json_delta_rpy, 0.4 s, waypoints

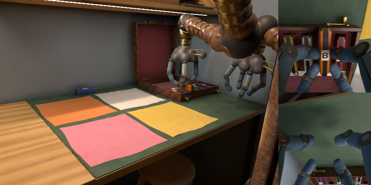R 405 -374 73, 28 -7 -96, 69 70 15, 60, tips 0 -40 179, 40 0 179, 0 40 179, -39 0 179. L 608 -211 70, -3 2 -100, -84 55 3, 29, tips 0 25 177, 24 -1 176, 1 -24 176, -23 1 176. Base. Camera -223 471 324, 85 -46 -28, -47 -88 3

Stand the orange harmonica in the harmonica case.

{"right": {"position": {"x": 0.1, "y": -0.4, "z": -0.1}, "rotation": {"roll": -0.2, "pitch": 0.1, "yaw": 0.3}, "thumb": {"thumb_x": 0.0, "thumb_y": 0.4, "thumb_z": 0.0}, "index": {"index_x": 0.1, "index_y": 0.0, "index_z": -0.1}, "middle": {"middle_x": 0.0, "middle_y": -0.4, "middle_z": -0.1}, "ring": {"ring_x": 0.5, "ring_y": 0.0, "ring_z": -0.1}}, "left": {"position": {"x": 10.0, "y": 1.5, "z": -1.5}, "rotation": {"roll": 0.0, "pitch": -0.1, "yaw": -0.1}, "grip": 0.07, "thumb": {"thumb_x": 0.0, "thumb_y": -5.4, "thumb_z": -2.9}, "index": {"index_x": -8.0, "index_y": 7.8, "index_z": -4.1}, "middle": {"middle_x": -7.9, "middle_y": 8.1, "middle_z": -4.1}, "ring": {"ring_x": 8.0, "ring_y": -7.8, "ring_z": -4.0}}, "base": {"forward": -0.8, "left": 0.6, "turn_left": 0.0}}
